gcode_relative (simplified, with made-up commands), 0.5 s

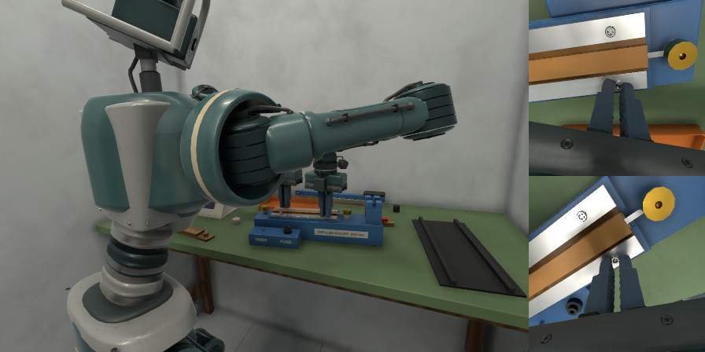R 431 -153 93, 0 0 -100, 7 -100 0, 8. L 432 -3 93, 0 1 -100, -7 100 1, 8. Base. Camera -244 -515 391, 73 64 -23, 65 -76 -6

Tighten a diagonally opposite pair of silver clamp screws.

T1 G91 G1 X0.7 Y2.6 Z0.9 A0.0 B0.0 C-26.1 S4.9
T2 G91 G1 X-1.2 Y-2.8 Z-0.1 A-0.4 B-0.1 C-26.1 S5.2
